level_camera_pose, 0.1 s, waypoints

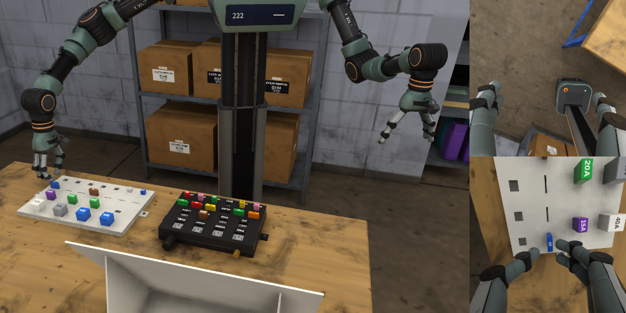R -564 628 1007, -2 100 -8, -27 -8 -96, 22, tips 0 -20 145, 12 19 147, -12 19 146. L 505 474 982, 0 100 0, -98 0 -19, 126, tips 0 75 145, 12 -74 147, -12 -74 147. Base. Camera 678, 1 48 87, 100 -1 0
R359657502498600492473492404022t500500500i500500500m500500500 L626618495500600500402500481126t500500500i500500500m500500500 B500500500

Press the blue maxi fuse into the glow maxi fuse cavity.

R359657502498600492473492404023i500501500 L626618496500600500402500481126
